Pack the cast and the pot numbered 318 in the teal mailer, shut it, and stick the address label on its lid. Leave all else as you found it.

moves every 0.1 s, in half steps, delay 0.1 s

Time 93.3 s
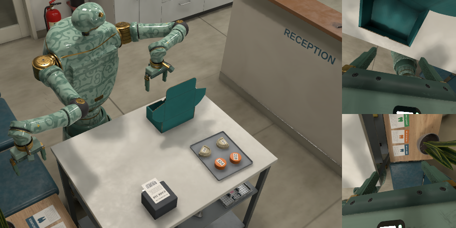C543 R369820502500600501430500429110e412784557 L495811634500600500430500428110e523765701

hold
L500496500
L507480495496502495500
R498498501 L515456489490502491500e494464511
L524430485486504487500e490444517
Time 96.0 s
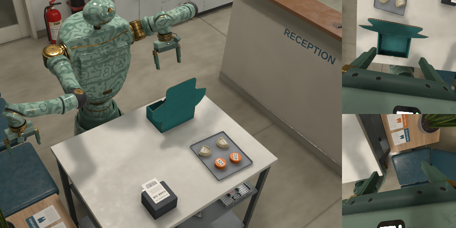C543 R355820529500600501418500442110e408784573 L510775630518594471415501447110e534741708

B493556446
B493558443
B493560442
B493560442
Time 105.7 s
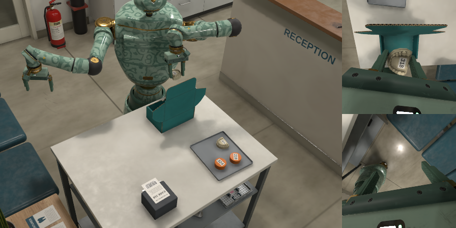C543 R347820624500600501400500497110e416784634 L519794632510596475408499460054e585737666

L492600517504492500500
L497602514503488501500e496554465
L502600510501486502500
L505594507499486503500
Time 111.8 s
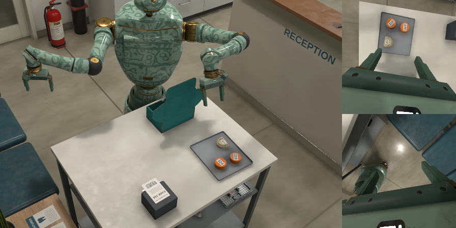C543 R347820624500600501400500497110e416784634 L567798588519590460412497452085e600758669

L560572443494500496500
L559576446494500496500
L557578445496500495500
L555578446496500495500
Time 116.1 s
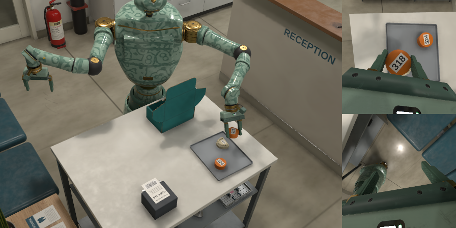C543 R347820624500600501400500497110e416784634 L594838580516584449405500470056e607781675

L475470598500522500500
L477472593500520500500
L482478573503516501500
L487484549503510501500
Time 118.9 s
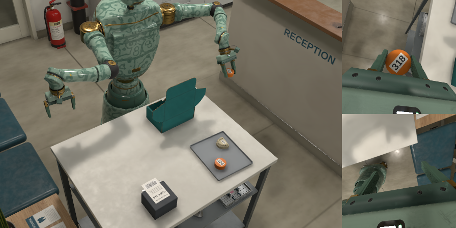C543 R384819585500600501416500445110e437784629 L601831693533585458422500438056e579779786

B493490522
hold
hold
hold
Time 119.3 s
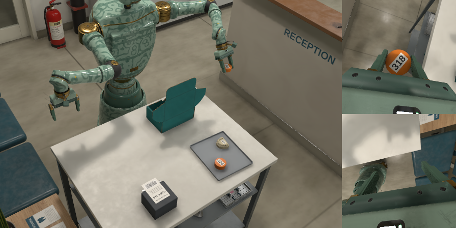C543 R389819582500600501419500441110e441784629 L599831701535585460425500434056e570779796

hold
hold
hold
hold
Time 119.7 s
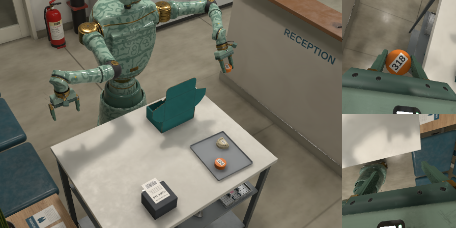C543 R389820582500600501419500441110e440784629 L599831701535585460425500434056e570779796

R496498495494494507500 L490498491500504500500
R492494486487488514496 L476496480500506500500
R489492474478478525500 L459496465500510500500
R486490467469470535492 L447496453500512500500
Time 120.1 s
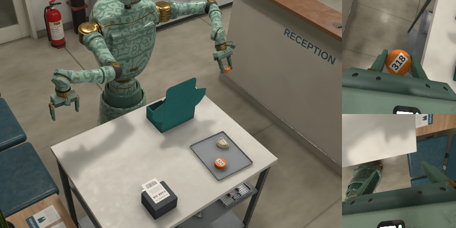C543 R388819580493600494423490436106e441787630 L596831698534585459423500436056e571779795

R487488464464464542500 L440494447500512500500
R493484464460460543496 L438492446500514500500
R498484466460458543500 L437490449498514501500
R504484468463460545496 L437490449498514501500
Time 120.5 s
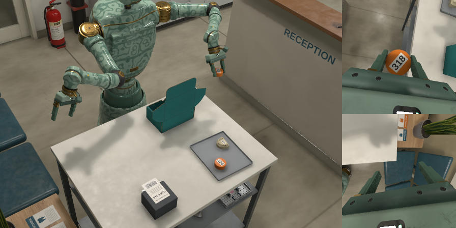C543 R386816572469587462452451427098e443804636 L583829687530585456417500444056e574779786

R508484473463460546500 L437490449500512500500e509492446
R514486477463460546496 L437492449500510500500
R520486480465460546500 L438494448500508500500
R525484483466460547496 L440498447500506500500
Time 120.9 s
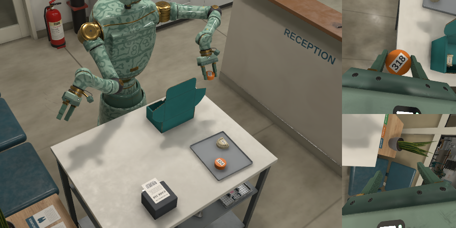C543 R388812566459560431496424436090e439825648 L569828676526585454413500451056e575778774

R529484487465460550500 L439498446498506501500
R535484489466460552496 L439496446498508501500
R539484494466462552500 L440496447500508500500
R543486499466464552495 L440498447500506500500
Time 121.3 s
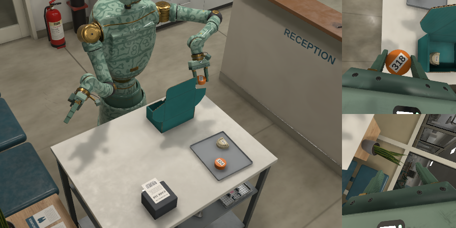C543 R395808563466526409543418461082e427843662 L556827664523585452410499456056e575778758

R546486502467466554500 L440500447500506500500
R552486504466468556495 L439500446500506500500e480492428
R556486508466470556500 L441498445500506500500
R558488512466470556496 L441498445498508501500
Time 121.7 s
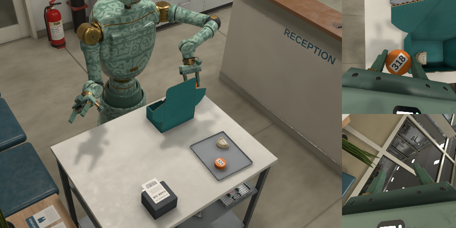C543 R407805563486493401578438493072e408852674 L543828652521585452409500459056e572778742

R560488513464474557500 L442500447498508501500
R562488517462476558495 L440502447499506498500
R565488520460478559500 L439502446499506498500
R567488519459478557495 L441502445500508500500
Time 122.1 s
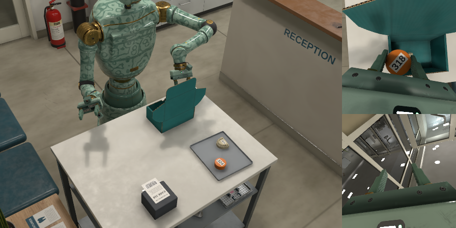C543 R420803567513467407595479521063e393853679 L530828640519585451407500464056e565777728

R568488521457480556500 L442504447498508501500
R567490523456482554496 L442506447498508501500
R564492522454484550500 L442508447498508501500
R559492520456486545500 L445512450500508500500
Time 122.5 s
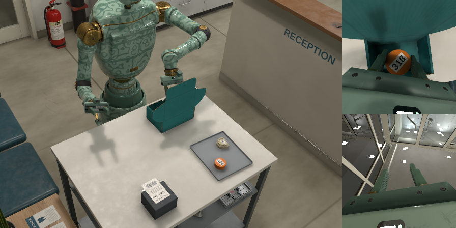C543 R436801571542451423591526533054e388853677 L517830628516585450405500469056e555779715

R545494518467488534500 L457512462500508500500
R527494512477492523500 L473510477
R513494505488496512500 L487504490498502501500
hold
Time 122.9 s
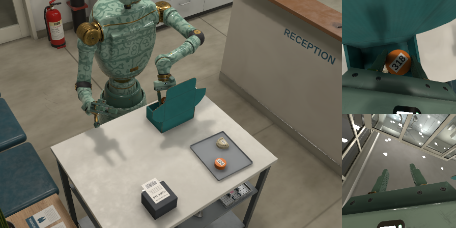C543 R444800574558447438580552530054e390852674 L509832621514585449404500474056e547781707

L500500500
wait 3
R499498503
hold
hold
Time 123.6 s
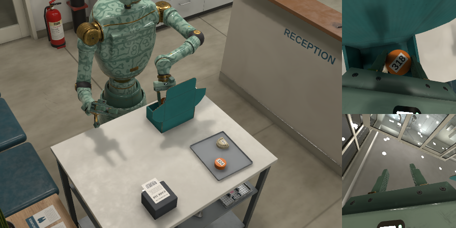C543 R444800574559448438579553530054e389852673 L509832621514585449403500474056e546782707

hold
L501514493
L503534486500502500500
L501560478500504500500
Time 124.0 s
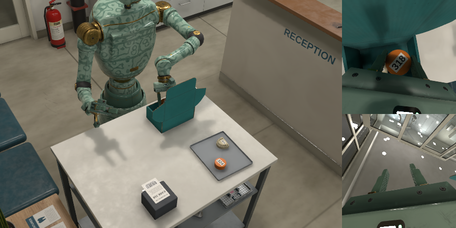C543 R444800574559448438579553530054e389851673 L509835619513585449403500474056e546783706

L504578474
L505586482e480546494
L503582492e484542498
L501562497e489534500
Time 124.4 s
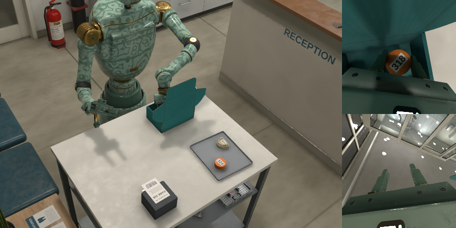C543 R444800574559448438579553530054e389852673 L510852615513585449403500475056e542792705

L498542501
L499526503
L501516502
L501508502500502500500
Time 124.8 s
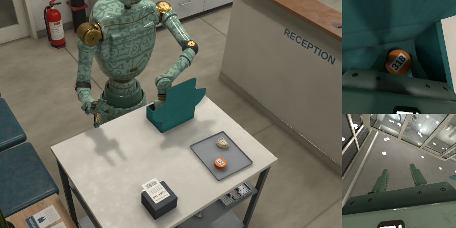C543 R444800574559448438579553530054e389852673 L510860615513585449403500476056e540798705

hold
hold
L500500500500500500500
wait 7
L500498500500500500511
